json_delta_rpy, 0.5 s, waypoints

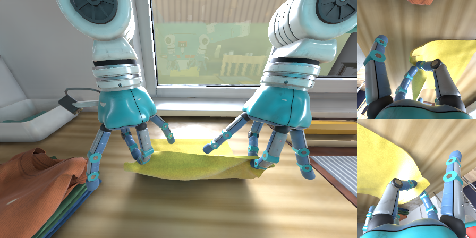R 324 -132 98, -21 15 -97, -94 23 24, 0, tips 0 -8 120, 82 0 119, 0 6 119, -82 0 119. L 334 71 95, -13 -8 -99, 71 69 -15, 1, tips 0 8 120, 75 0 122, 0 -6 119, -75 0 121. Base. Head 0 30. Camera 168 0 273, 87 0 -50, 0 -100 0

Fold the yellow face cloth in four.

{"right": {"position": {"x": -24.2, "y": 0.7, "z": -24.3}, "rotation": {"roll": 0.0, "pitch": 1.2, "yaw": 0.0}, "thumb": {"thumb_x": 0.0, "thumb_y": 12.5, "thumb_z": -8.2}, "index": {"index_x": 2.8, "index_y": 0.0, "index_z": -2.2}, "middle": {"middle_x": 0.0, "middle_y": -17.8, "middle_z": -13.2}, "ring": {"ring_x": -2.6, "ring_y": 0.0, "ring_z": -2.4}}, "left": {"position": {"x": -24.2, "y": 1.3, "z": -24.1}, "rotation": {"roll": 0.1, "pitch": 0.6, "yaw": 0.0}, "grip": 0.00, "thumb": {"thumb_x": 0.0, "thumb_y": -11.2, "thumb_z": -7.2}, "index": {"index_x": -0.2, "index_y": 0.0, "index_z": 0.1}, "middle": {"middle_x": 0.0, "middle_y": 16.1, "middle_z": -11.2}, "ring": {"ring_x": 0.3, "ring_y": 0.0, "ring_z": 0.1}}, "base": {"forward": 0.2, "left": 0.0, "turn_left": 0.0}, "head": {"pan": 0.0, "tilt": -0.1}}
